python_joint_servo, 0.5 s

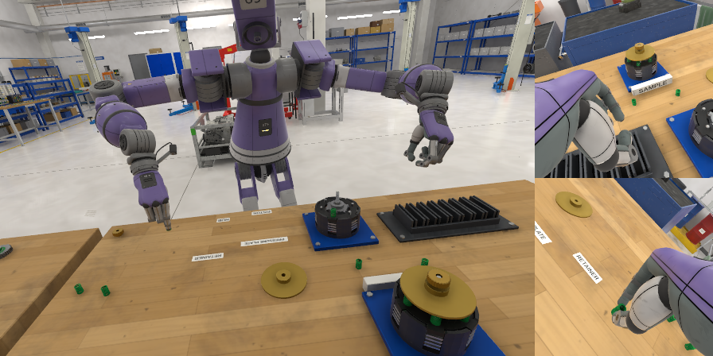R joints 77 91 -76 118 63 -37 28, 426 -364 79, 0 0 -100, 98 20 0, 2, tips 15 35 124, 16 58 126, 6 45 63, -10 43 56. L joints 78 67 -54 99 86 -56 23, 538 260 167, -7 -37 -93, -98 18 0, 7, tips 18 -31 106, 18 -63 108, 6 -43 74, -10 -40 66. Torso joints 468. Base. Camera 1045 -217 440, -89 18 -41, 24 97 -9
right.servo_j([1.342, 1.590, -1.330, 2.062, 1.104, -0.642, 0.484])
right.gripper.move(0.002)
right.move_thumb(0.015, 0.035, 0.124)
right.move_index(0.016, 0.058, 0.126)
right.move_middle(0.006, 0.045, 0.063)
right.move_ring(-0.010, 0.043, 0.056)
left.servo_j([1.367, 1.162, -0.934, 1.721, 1.502, -0.972, 0.395])
left.gripper.move(0.007)
left.move_thumb(0.018, -0.031, 0.106)
left.move_index(0.018, -0.063, 0.108)
left.move_middle(0.006, -0.043, 0.074)
left.move_ring(-0.010, -0.040, 0.066)
torso.move(0.468)
base.move(0.000, 0.000, 0.000)

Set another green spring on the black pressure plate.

right.servo_j([1.454, 1.275, -1.343, 2.243, 0.754, -1.087, 1.054])
right.gripper.move(0.000)
right.move_thumb(0.016, 0.044, 0.121)
right.move_index(0.017, 0.049, 0.123)
right.move_ring(-0.010, 0.042, 0.057)
left.move_thumb(0.018, -0.031, 0.107)
left.move_index(0.018, -0.062, 0.108)
left.move_middle(0.006, -0.044, 0.074)
left.move_ring(-0.010, -0.041, 0.065)
